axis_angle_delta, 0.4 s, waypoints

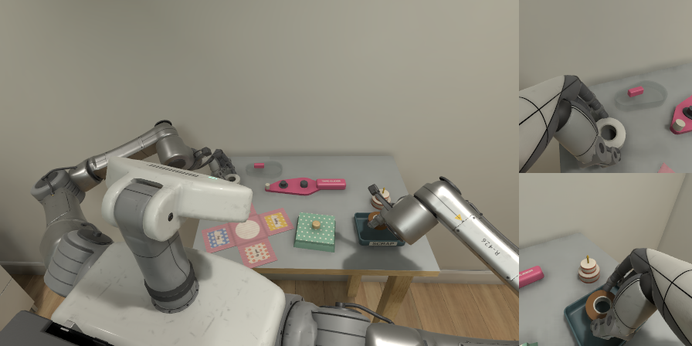R 518 -299 53, 31 43 -85, 79 -61 -2, 32, tips 13 15 134, 16 79 135, 7 48 68, -11 46 60. L 589 165 25, 9 -54 -84, -98 -20 2, 32, tips 13 -14 134, 16 -78 135, 7 -47 75, -11 -43 66. Camera -146 -220 732, 71 28 -65, 33 -94 -5

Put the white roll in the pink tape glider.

right position: 0.0 0.0 0.0; gripper: 1.7; thumb: 0.0 1.2 -0.1; index: 0.1 -1.2 -0.2; middle: 0.0 0.0 0.0; ring: 0.0 -0.1 0.1
left position: 1.0 -4.6 3.7; rotation: -0.01 -0.02 -1.00 2.8; gripper: 1.7; thumb: 0.1 -1.3 -0.1; index: 0.1 1.2 -0.2; middle: 0.0 0.0 -0.4; ring: 0.0 -0.1 -0.5
